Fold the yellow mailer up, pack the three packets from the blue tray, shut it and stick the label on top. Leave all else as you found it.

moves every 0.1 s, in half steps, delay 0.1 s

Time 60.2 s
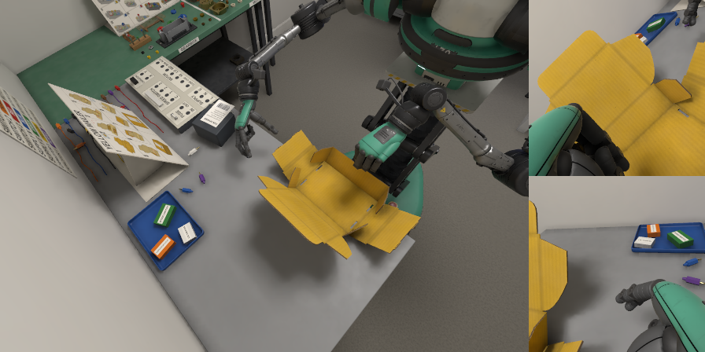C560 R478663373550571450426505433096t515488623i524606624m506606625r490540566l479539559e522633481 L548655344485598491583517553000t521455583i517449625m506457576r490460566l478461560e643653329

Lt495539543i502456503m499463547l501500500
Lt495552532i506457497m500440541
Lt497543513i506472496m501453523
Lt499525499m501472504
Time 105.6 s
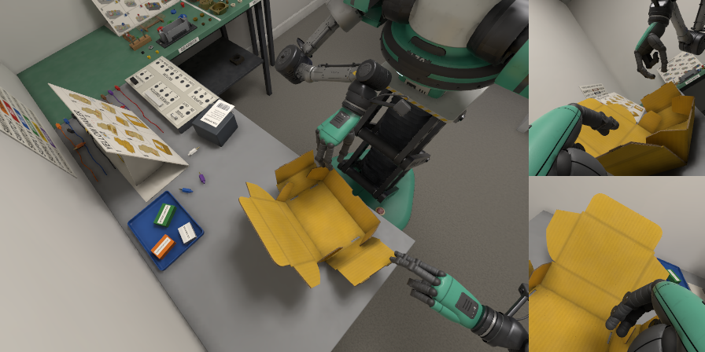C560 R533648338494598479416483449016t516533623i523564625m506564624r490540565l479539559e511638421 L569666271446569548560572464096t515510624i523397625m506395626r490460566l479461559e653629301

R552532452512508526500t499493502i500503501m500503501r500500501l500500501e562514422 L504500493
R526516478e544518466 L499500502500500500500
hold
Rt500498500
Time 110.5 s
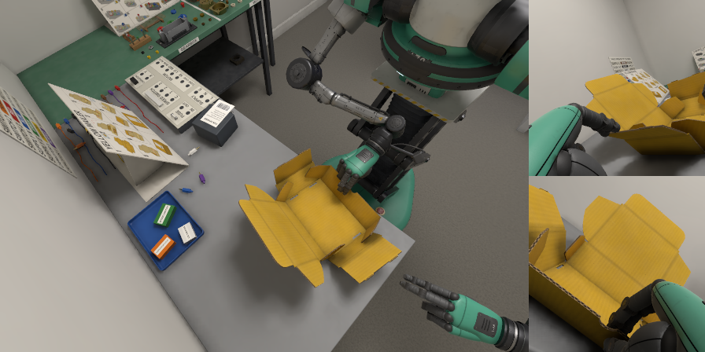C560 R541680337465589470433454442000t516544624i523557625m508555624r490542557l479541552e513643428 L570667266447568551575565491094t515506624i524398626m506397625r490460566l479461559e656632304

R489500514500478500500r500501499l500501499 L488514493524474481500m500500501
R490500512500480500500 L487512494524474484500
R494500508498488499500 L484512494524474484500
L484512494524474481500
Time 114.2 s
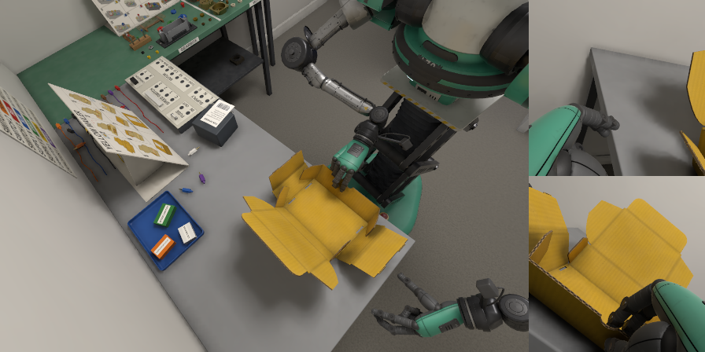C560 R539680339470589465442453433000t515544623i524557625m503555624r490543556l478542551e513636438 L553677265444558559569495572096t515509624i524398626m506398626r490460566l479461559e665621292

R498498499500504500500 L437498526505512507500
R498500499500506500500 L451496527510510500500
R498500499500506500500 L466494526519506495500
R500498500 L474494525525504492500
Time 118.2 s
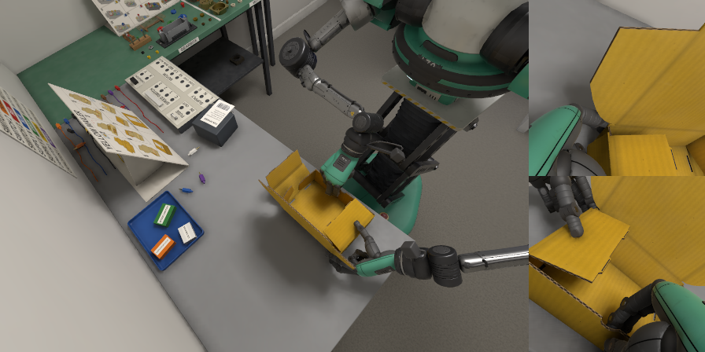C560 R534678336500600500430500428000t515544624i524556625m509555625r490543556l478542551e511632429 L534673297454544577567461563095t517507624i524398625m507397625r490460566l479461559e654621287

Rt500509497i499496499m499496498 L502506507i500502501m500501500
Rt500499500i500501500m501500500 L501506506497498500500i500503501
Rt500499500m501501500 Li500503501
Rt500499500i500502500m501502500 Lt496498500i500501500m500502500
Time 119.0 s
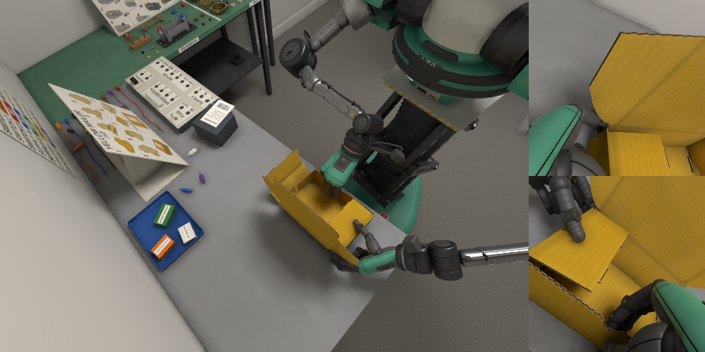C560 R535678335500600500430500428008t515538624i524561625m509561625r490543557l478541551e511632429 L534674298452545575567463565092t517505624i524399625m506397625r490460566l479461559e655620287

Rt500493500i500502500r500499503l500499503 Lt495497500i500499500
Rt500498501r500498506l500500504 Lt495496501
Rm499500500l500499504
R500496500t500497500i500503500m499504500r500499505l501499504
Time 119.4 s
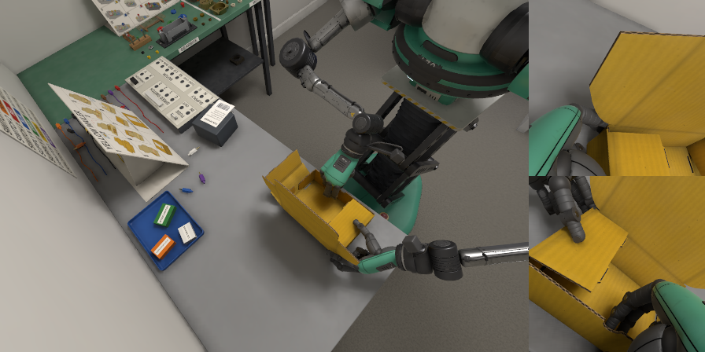C560 R535678335500600500430500428021t515529624i524565625m507564625r490541562l478540556e511632429 L534674298452545575567463565093t516505624i524398625m506398625r490460566l479461559e655620287

R502474501t500496500i500505501m500505500r500500502
R503452503t500496500r500500501 Lt495497500
R502440504m500502500r500500501l500500501 Lt495498500m500502501
R501438506500498500500t500497500i500502500m500502500
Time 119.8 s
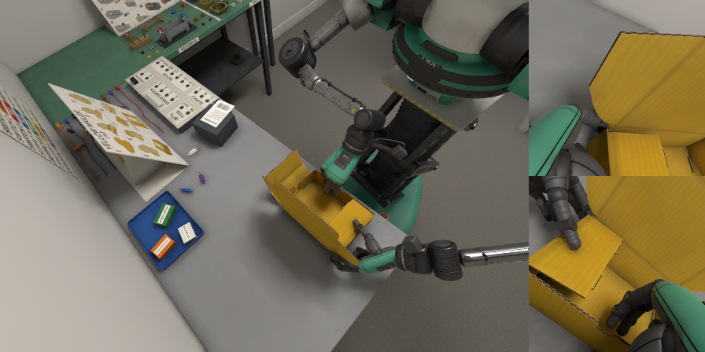C560 R535672336500600500430500428029t515525624i524569626m507569625r490541565l479539559e510630428 L534673298452545575567463565092t516505625i524398625m506398625r490460566l479461559e655620287

R489446522494484501500t500492500i500507500m500508500e476472535
R477456541489470501500t500487500i500512500m500513500e471466582 Lt494498499
R468464551484464500500t500483500i500516500m500517500e475464612 Lm500501500
R467466553484464500500t500484500i500515500m500515500 Lt494497500
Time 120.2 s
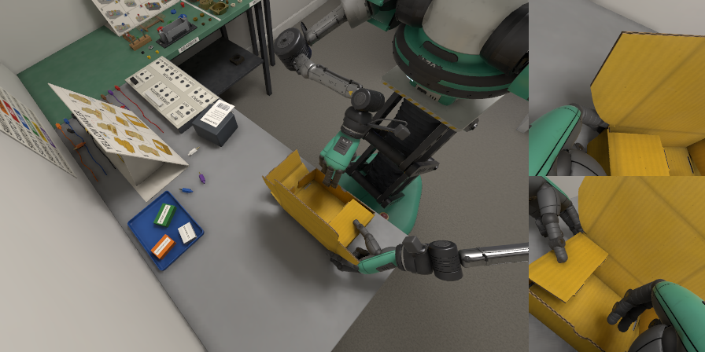C560 R533662340500600496438497421042t515518624i524576626m507576625r490540566l478539560e506626436 L534674298452544575566463565093t516506624i524398625m506398626r490460566l479461559e655620287

R462472549486462499500 Lt494498500
R457474545486462499500
R455478548486462499500
R455480551486462499500
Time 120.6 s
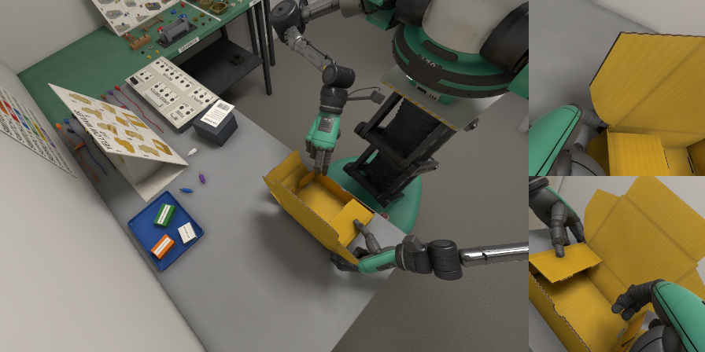C560 R524655351503599484464486408073t515503624i524590626m507591625r490541566l478539560e506614466 L534674298452544575566462565093t516506624i524398625m506398626r490460566l479461559e655620287

R454484550486462499500
R450488547486464499500
R446492543486464499500
R441496540484464497500
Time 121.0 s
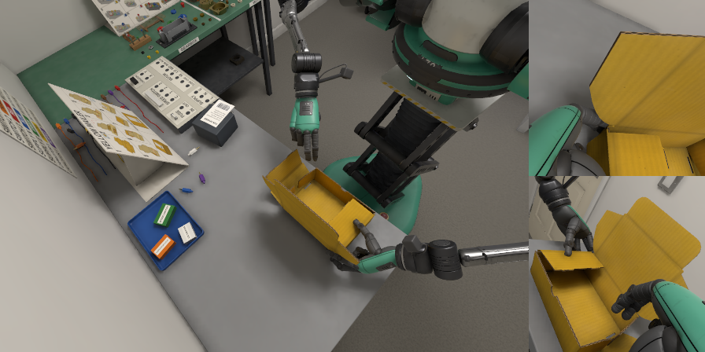C560 R514652361509597475490476403073t515502624i524590626m507591625r490540566l478539560e511605482 L534673298452544575566462565093t515506624i524398625m506398626r490460566l479461559e655620287

R439502536483464499500
R439508533484464500500
R439514527484462500500
R438520521483462499500 Lm500501499
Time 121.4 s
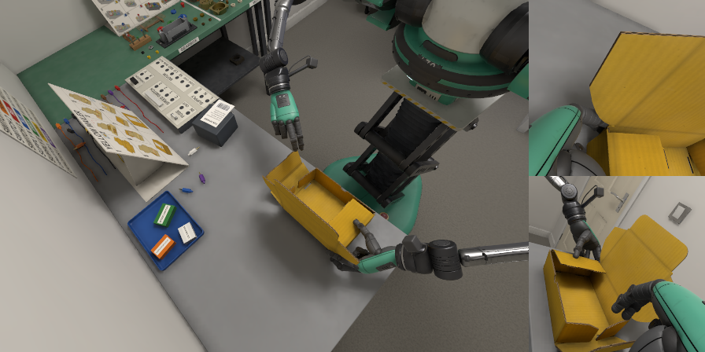C560 R502652368516593468514466407073t515502624i524590626m507591625r490540566l478539560e513605484 L534673298452545575566462565093t515506624i524398625m506398626r490460566l479461559e655620287

R440530513483462499500
R444538505484462500500
R450544495484462500500e475546427
R455550486484462500500e475544411
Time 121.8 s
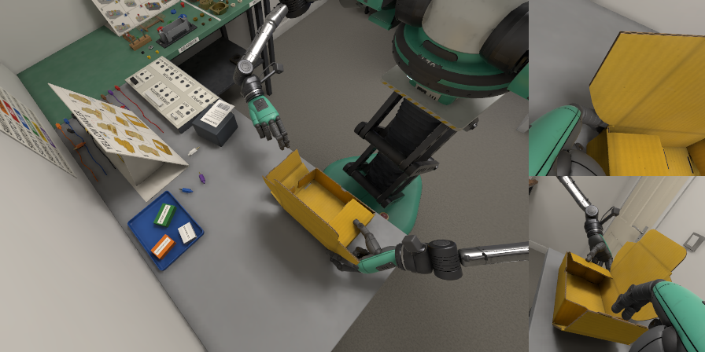C560 R490659370526589463538455419073t515502624i524590626m507591625r490540566l478539560e509615473 L534674298452545575566462565093t515506624i524398625m506398625r490460566l479461559e655620287

R462554477486462501500 Lm500500501
R472554471486466501500
R484538479492478501500
hold
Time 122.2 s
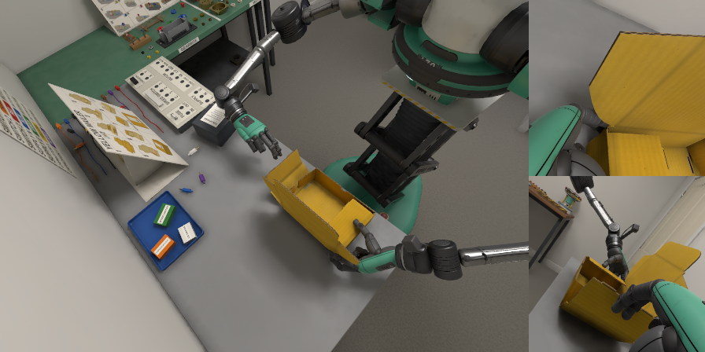C560 R483670365536584460556446437073t515502624i524590626m507591625r490540566l478539560e505623453 L534674298452545575566462565093t515506624i524398625m506398625r490460566l479461559e655620287

hold
R502500501502500501500
R503500497500500500500t500501500m500499500
R518500481492500494500t500505500m500498500r500500499
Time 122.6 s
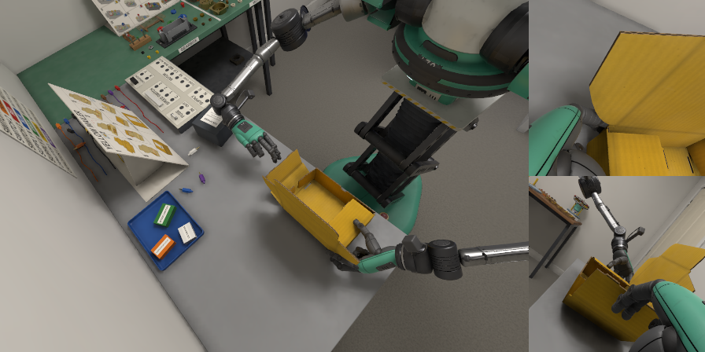C560 R483670365537585461558447438073t515502624i524590626m507591625r490540566l478539560e505623452 L534674298452545575566462565093t515506624i524398625m506397625r490460566l479461559e655620287

R538498464486500486500t501508501i500498500m500497500r500500498l501500499
R548494451481498482500t501505501i500499500m500498500r500500499
R549488447480498481500t500499500i500501500m500501500
R550484446486500489500t500492500i500504500m500505500r500500501l500500501
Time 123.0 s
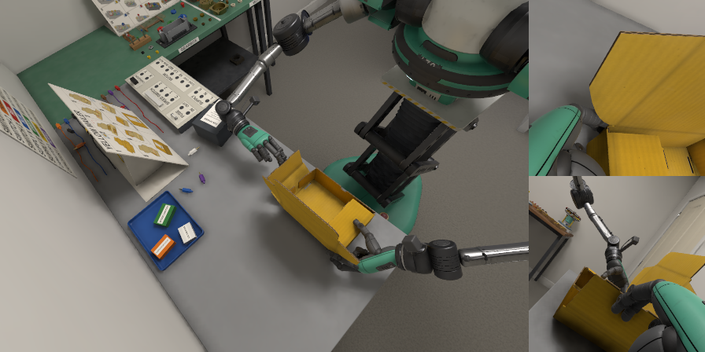C560 R491669357545576453552435445065t515509625i524589626m507588625r490540565l479539559e508628449 L534674298452545575566462565093t515506624i524398625m506397625r490460566l479461559e655620287

R551482448t500496499i500500499m500501500
R545490455497502497500
R536502463494500495500i500498499
R531510466492500494500
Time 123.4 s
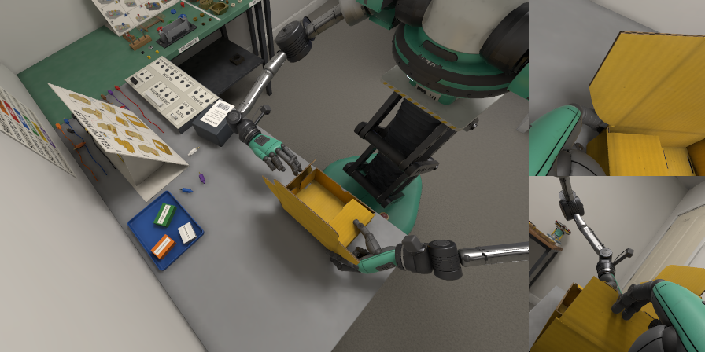C560 R501667347548571449549430448070t515504624i524589625m506589625r490540566l479539560e510631446 L534674298452545575566462565093t515506624i524398625m506397625r490460566l479461559e655620287

R530512467492500494500t500503500i500496500m500498500 Lt495498500
R525512474498500499500t500506500i500493500m500495500
R517510483506500505500m500495500
R512510489512500510500t500503500i500498500m500499500
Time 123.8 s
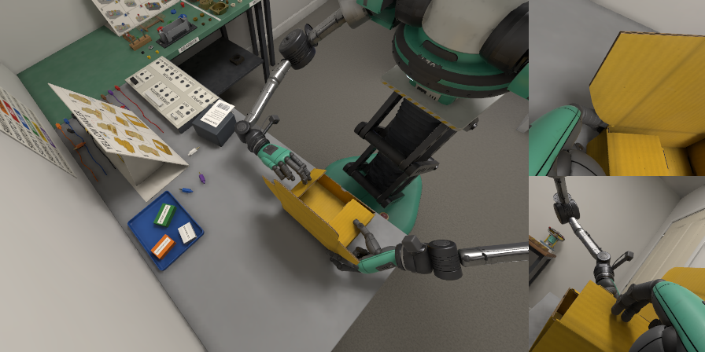C560 R506669340550569447547427450063t515508624i524584625m507586625r490540566l479539560e511634443 L534674298452545575566462565093t515506624i524398625m506398625r490460566l479461559e655620287

R510510490511502512500t500507500i500497501m500496500r500500499l500500499
R509510489511502512500t500511500i500495501m500494500r500500497l500500497
R510510488511500512500t500512499i500493500m500493499l501500497
Rt499497500i500501500m500499500r500500501l500500501
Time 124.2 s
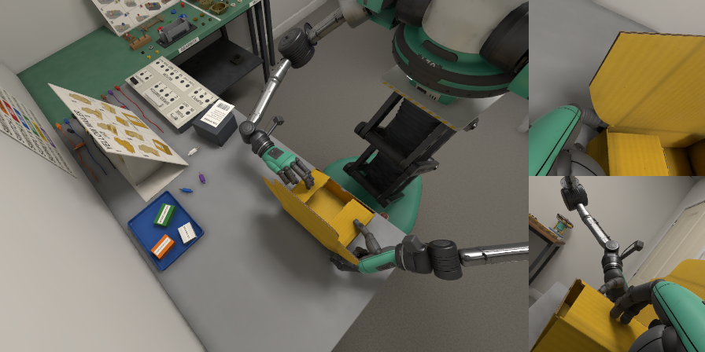C560 R508671339544576453552436444050t516517624i524580626m507582625r490540564l479539558e510632443 L534674298452545575566462565093t515506624i524398625m506397625r490460566l479461559e655620287

R503502497503500503500t499493500l500500502
Rt499491501i500505500
Rt500496500i500502500m499502501
R501502498502500501500t500503500i500498500m499499501
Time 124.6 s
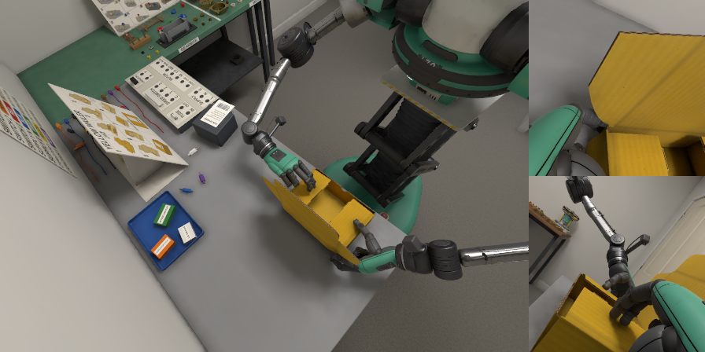C560 R509672338542578455554438443057t514511624i524583626m507582625r490540566l479539559e510632443 L534674298452545575566462565093t515506624i524398625m506398625r490460566l479461559e655620287

R503506497509500508500t501506500i500495500m500496501
R505512494517500517500
R506516492523500522500t501509499i500496499m500495499
R505516494523500522500t500509499i500497500m500495499r500500498l500501498
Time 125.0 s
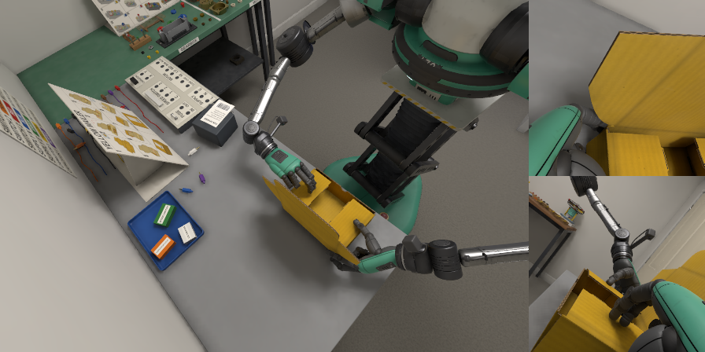C560 R509673337536585461558447438049t515515625i524579625m506580626r490540566l479539559e508629443 L534674298452545575566462565093t515506624i524398625m506398625r490460566l479461559e655620287

R504514495522500521500t500505499i500499500m500497499
R503512497520500519500t500505500i500497500m500495500r500500498 Lt496498500
R503512497519500518500t500504500i500496500
R503512497518500515500m500496500r500500499
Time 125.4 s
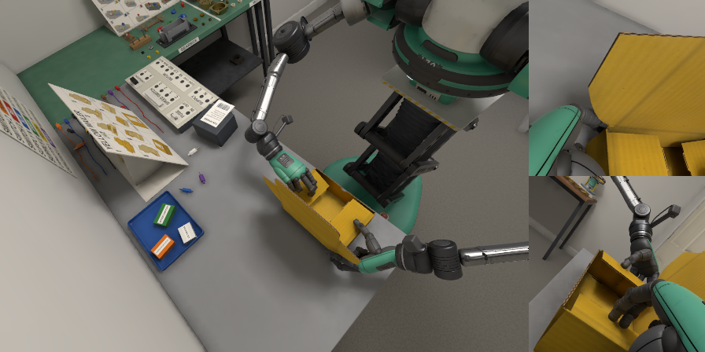C560 R509676337523594475565466432041t515521624i524576625m506577625r490541564l478540558e506625441 L534674298452545575566462565093t515506624i524398625m506398625r490460566l479461559e655620287

R501512498518500515500t500504500i499496500m500496500
R503512500519500518500t500505500m500496500
R503512500520500519500i500497500
R501512498523500522500t500505500i500496500m500497500
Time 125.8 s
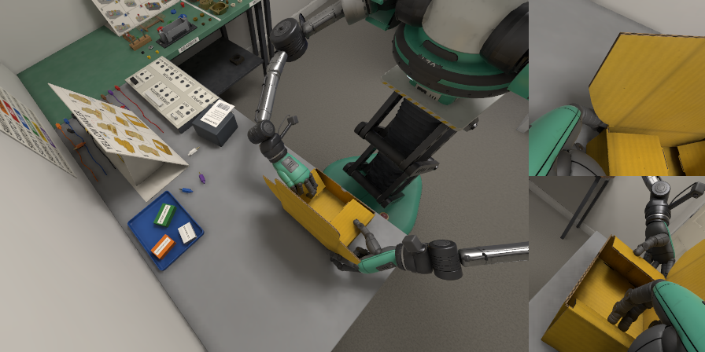C560 R509678338511599488568483428033t515524624i523572625m506572625r490541563l478540557e504621438 L534674298452545575566462565093t515506624i524398625m506398625r490460566l479461559e655620287

R501512498525500523500t501505499i500496500m500497500
R501510498525500523500i500496499m500497500
R499506502516500516500t500506498i500496499m500496499l501500499
R497504503505500504500t500505499i500496499
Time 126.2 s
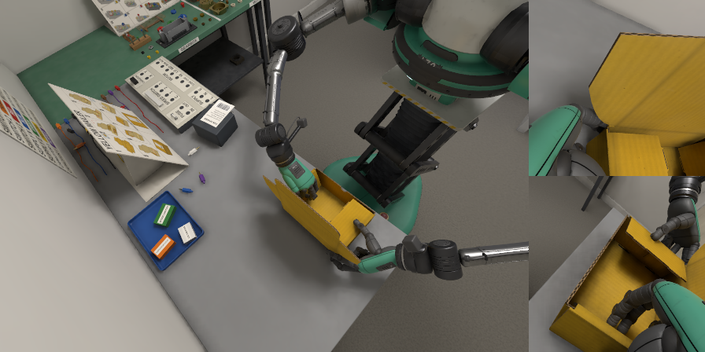C560 R509680338496600505569506428026t516528624i523569625m506569625r490541563l478540557e503617432 L534674298452545575566462565093t515506624i524398625m506398625r490460566l479461559e655620287

R495504506t500506499m500497500
R495504506497500497500t500506499i500497500r500500499
R495502506495500496500t501507499i500496500m500496500l500500499
R495502506497500495500t501508498i499495499m500495498
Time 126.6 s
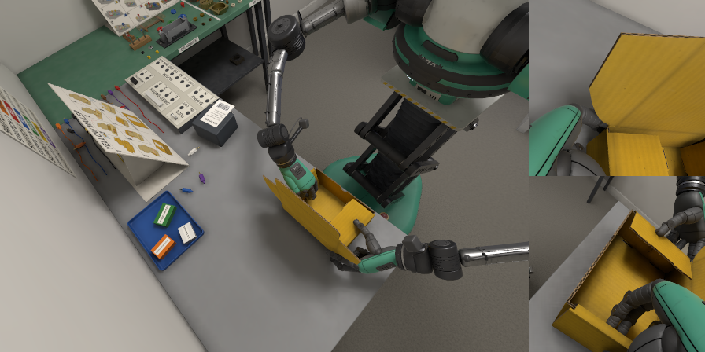C560 R508680339496600504569506428023t515530623i524567625m506568625r490541562l479540557e503617434 L534674298452545575566462565093t516506624i524398625m506398626r490460566l479461559e655620287

R496502505494500492500t501509498i499493499m499494498
R496502505489500488500t501510497i499492498m499493498
R493500505487500487500t501511497l500500499e502508517
R493500505487502487500t501513496i499494498r500500499
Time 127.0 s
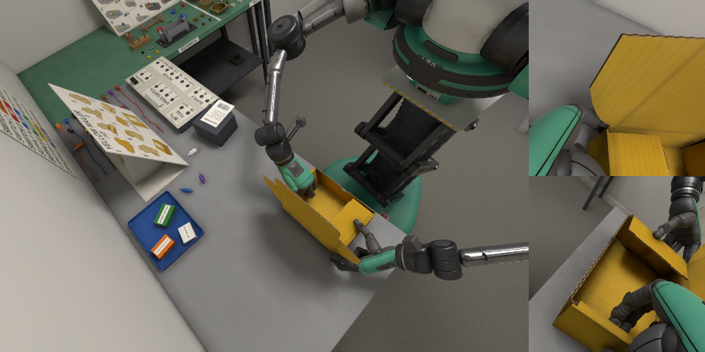C560 R508680339501600498569498428017t515532623i523564625m506564624r490541561l479540556e503619436 L534674298452545575566462565093t516506624i524398625m506398626r490460566l479461559e655620287

R495502503492502491500t501514496i499493498m500494498
Rt501515496i499492498m500493498
Rt501516495
Rt501517494i499490497m500491497l500500499
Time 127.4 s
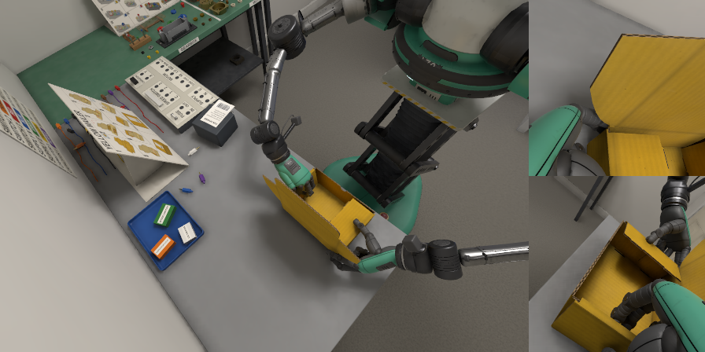C560 R508680339505600494569492428015t515533623i523563625m506563625r490541560l478540555e503619438 L534674298452545575566462565093t516506624i524398625m506398626r490460566l479461559e655620287

Rt501515495i499492497m500493497 Lt495498500
R500502500505500504500t500505499i500497499m500497499
R501504498512500510500t500499500i500501500m500501500l500500501
R503504497517500514500t500498500i500501500m500501500l500500501
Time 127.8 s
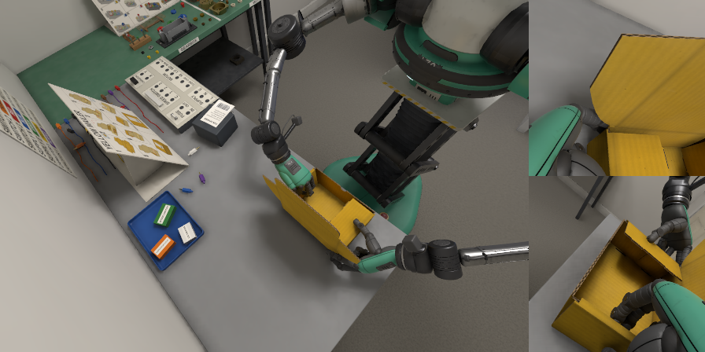C560 R508680339502600498569497428016t515533623i523564625m506564625r490541560l478540554e503618436 L534674298452545575566462565093t516506624i524398625m506398626r490460566l479461559e655620287

R503506497518500515500i500501500m500501500
R501504498512500510500
hold
hold
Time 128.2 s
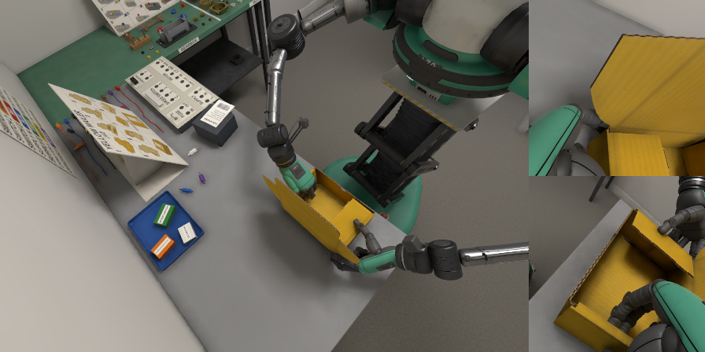C560 R508680339494600506569509428020t515531623i523566625m506565625r490541560l478540555e502616433 L534674298452544575566462565093t516506624i524398625m506398626r490460566l479461559e655620287

R499502502500500500500t500502500m500499500r500499506l501499505
Rt502517495i499492498m500492497r500499504l501499503
Rt503530487i498485495m499485493r500500501l501500500
Rt504535483i498482494m499482492r499501498
Rm499482492r500501497 Lt494497500
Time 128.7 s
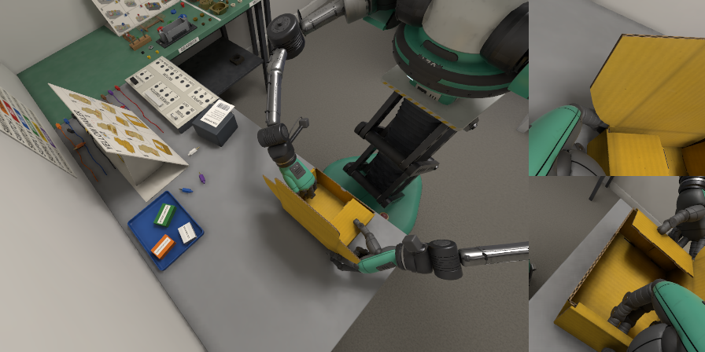C560 R508680339494600506569509428015t515534623i523564624m506564624r490541561l479539557e502616433 L534674298452545575566462565093t516506624i524398625m506398626r490460566l479461559e655620287

Rt504534483i498484494l501501498
Rr500501498l501501498
R500502500494502492500i498488495m499488494r499501498l500501498
R499500502487502487500i498490496m499490495l500500498
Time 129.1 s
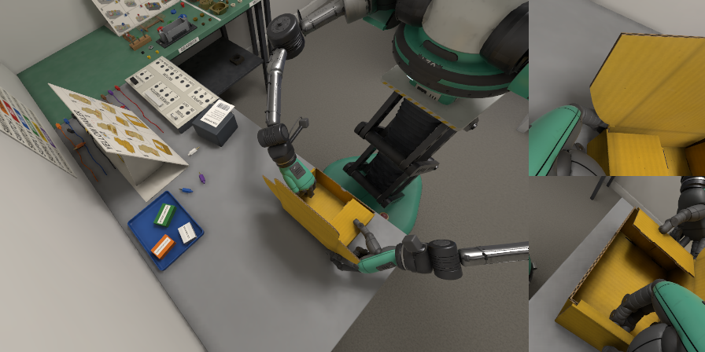C560 R508680340493600507569509428006t516536622i523558623m507557623r490543558l479541554e502616433 L534674298452545575566462565093t515506624i524398625m506398626r490460566l479461559e655620287

R499500502483502483500r500499499l500500498 Lt495498500
R497500500484502482500
R497500500489502485500l500501498
Rt504532483
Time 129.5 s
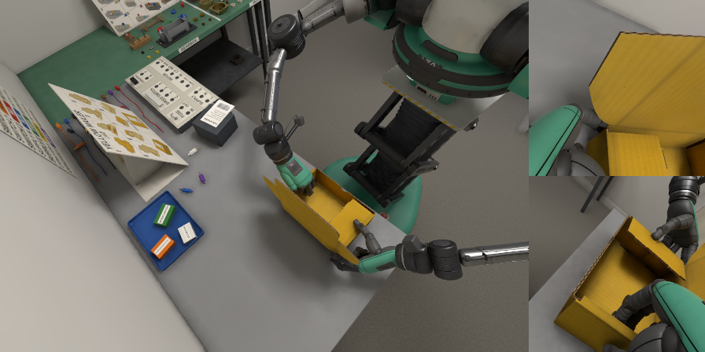C560 R508680340502600497569496428005t515537622i522557623m506557622r490544556l479541552e503619437 L534674298452545575566463565093t515505624i524398625m506397625r490460566l479461559e655620287

hold
hold
R501502498504502501500t502519492i500495498m500495498r500499500
R503504497512502507500t500502500i500499500m500499500r500500501
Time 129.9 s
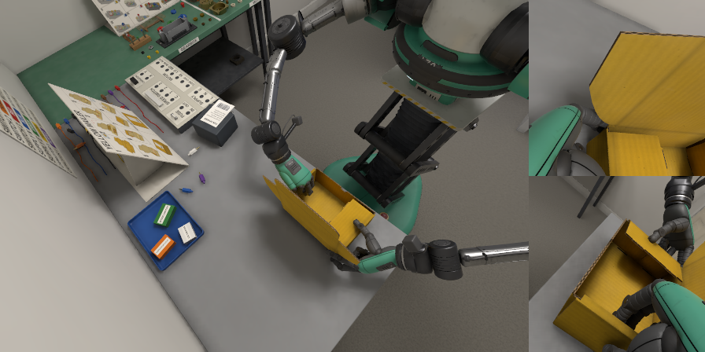C560 R508680340503600496569495428005t516537622i522557623m506557622r490544556l478541551e503619437 L534674298452545575566463565093t515505624i524398625m506397625r490460566l479461559e655620287

R504504495514502511500t500499500i500501500m500501500 Lt496498500
R504504495514502511500t500498500i500501500m500501500r500500501
R501504498i500501500e496486486
R500502500504500501500
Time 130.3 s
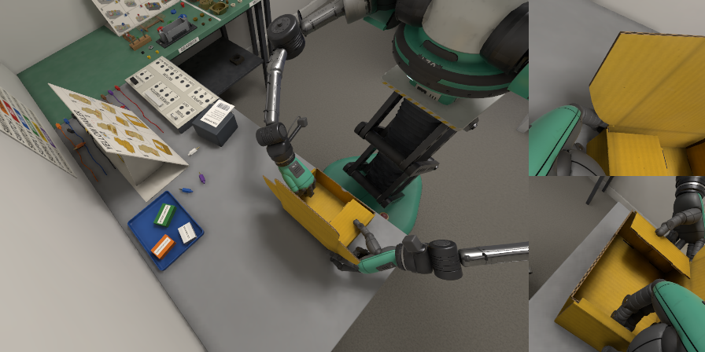C560 R508680339494600506569508428009t516534623i522558623m506558623r490544557l478541551e502616433 L534674298452545575566462565093t515506624i524398625m506397625r490460566l479461559e655620287

hold
Rt499496501i502505502m500502502r500496510l501498509
Ri502502502m500499502
hold
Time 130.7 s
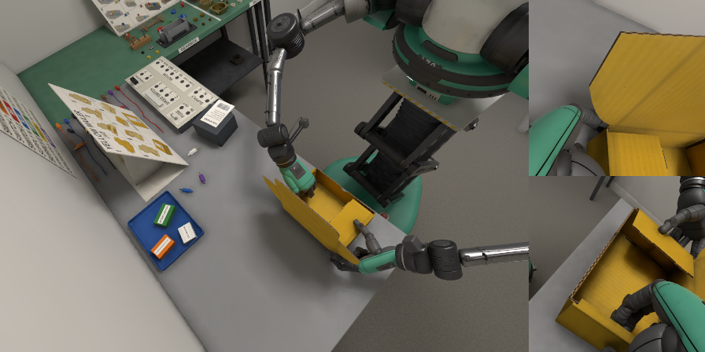C560 R508680339494600506569509428013t515532623i523561624m507559624r490542559l479540555e502615433 L534674298452545575566463565093t515505624i524398625m506397625r490460566l479461559e655620287

Rt500498501i500498501m500496501
Ri500496501m500496501
R500510500i500496500m499500500
Ri500494499m500501499
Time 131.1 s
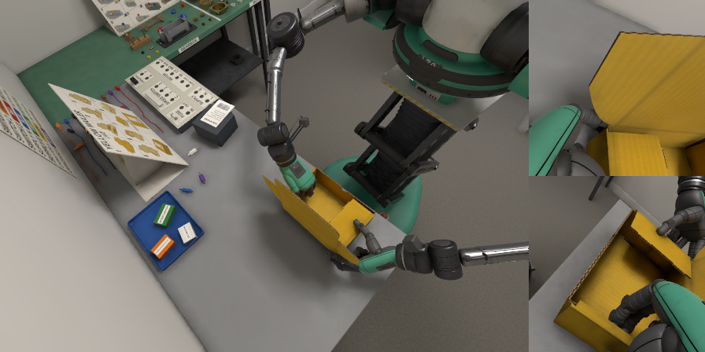C560 R508679339494600506569509428014t515529624i524559626m507557626r490540563l479539560e502615433 L534674298452545575566463565093t515505624i524398625m506397625r490460566l479461559e655620287

Ri500493499
Ri500496500m500501500
Rt501515496i498494498m499493498r500500502l500500499
Rt503530489i496488494m499486494r500501500l500500497 Lt496498500
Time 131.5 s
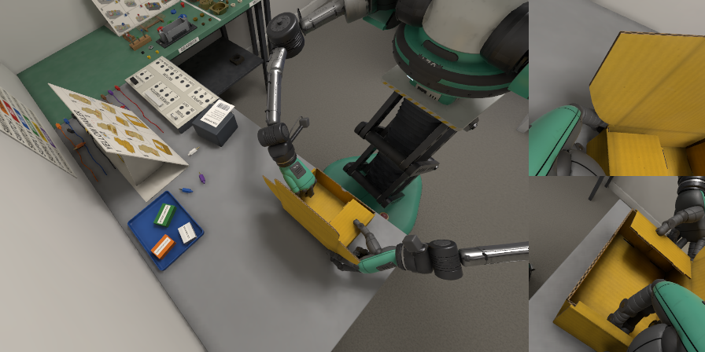C560 R508679339493600506569509428013t515529624i525555626m506558625r490540563l479539560e502615433 L534674298452545575566463565093t515505624i524398625m506397625r490460566l479461559e655620287

Rt505538481i495482490m499481490r500501498l501500497
Rt505535482m499484491r500501498 Lm500501499
Rt505536482i496483492r500501498l501501498
R499506504500500497500i492485493m500485492r500501497l500500498
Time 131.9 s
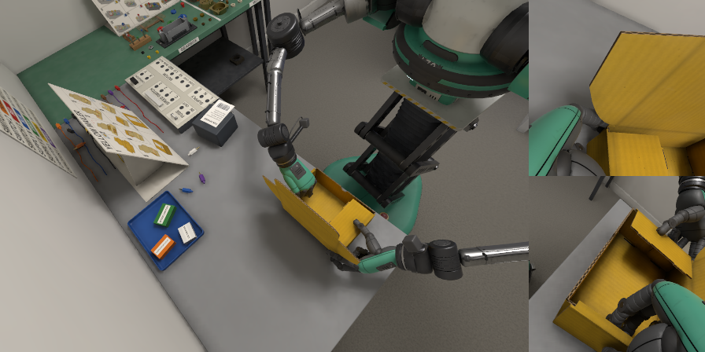C560 R508680339493600506569509428003t516534623i527552624m505552623r490541561l479539557e502615432 L534674298452545575566462565093t515506624i524398625m506398625r490460566l479461559e655620287

R499504504494500492500i494484493l500500498
R496504502487500487500i500482491r500501497l500500498 Lm500500501
R493504502486500486500
R495504503486502486500t506535482i501481491m501484491r500501498l500501498
